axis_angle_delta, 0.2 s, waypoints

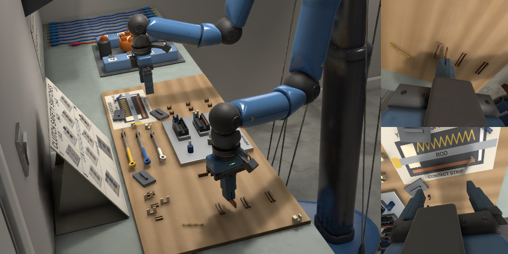R 528 -239 94, 0 0 -100, 0 -100 0, 94. L 446 427 61, 0 0 -100, -98 -21 0, 1. Base. Camera 754 1454 890, -19 -84 -50, -96 26 -8

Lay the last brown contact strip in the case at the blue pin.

right position: 0.0 0.0 0.1
left position: 0.1 -3.3 4.5; rotation: -0.54 0.84 -0.05 0.1; gripper: 0.0
base: 0.0 0.0 0.0
